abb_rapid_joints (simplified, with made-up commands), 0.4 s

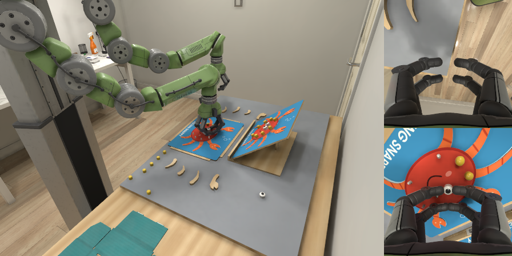R joints -35 32 4 65 136 124 139, 511 105 24, 1 0 -100, 84 54 1, 12, tips 18 -13 130, 18 15 130, -18 6 130, -18 -6 130. L joints 31 14 39 53 131 133 88, 514 457 74, 1 0 -100, -98 21 -1, 19, tips 18 17 131, 18 -17 131, -18 -17 130, -18 17 130. Torso joints 750. Base. Camera 606 -741 580, -17 83 -53, 98 16 -6
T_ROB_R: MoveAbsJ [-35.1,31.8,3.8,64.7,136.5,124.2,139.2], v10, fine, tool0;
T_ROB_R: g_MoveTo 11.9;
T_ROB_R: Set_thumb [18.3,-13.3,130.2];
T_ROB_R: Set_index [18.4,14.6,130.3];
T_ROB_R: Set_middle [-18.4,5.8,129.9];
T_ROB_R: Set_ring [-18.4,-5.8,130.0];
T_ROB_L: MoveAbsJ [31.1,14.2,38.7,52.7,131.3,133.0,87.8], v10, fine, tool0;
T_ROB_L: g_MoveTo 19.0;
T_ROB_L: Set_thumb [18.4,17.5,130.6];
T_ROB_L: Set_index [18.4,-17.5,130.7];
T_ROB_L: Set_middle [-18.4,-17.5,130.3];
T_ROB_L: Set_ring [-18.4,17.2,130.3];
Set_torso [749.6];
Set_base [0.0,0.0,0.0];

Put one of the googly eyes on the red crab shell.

T_ROB_R: MoveAbsJ [-35.1,31.7,4.7,65.1,135.4,126.1,138.1], v20, fine, tool0;
T_ROB_R: g_MoveTo 13.4;
T_ROB_R: Set_thumb [18.3,-14.6,130.3];
T_ROB_R: Set_index [18.4,15.6,130.4];
T_ROB_R: Set_middle [-18.4,6.7,130.0];
T_ROB_R: Set_ring [-18.4,-6.8,130.1];
T_ROB_L: g_MoveTo 18.7;
T_ROB_L: Set_thumb [18.4,16.6,130.6];
T_ROB_L: Set_index [18.4,-17.1,130.3];
T_ROB_L: Set_middle [-18.4,-17.7,130.4];
T_ROB_L: Set_ring [-18.4,16.4,130.2];
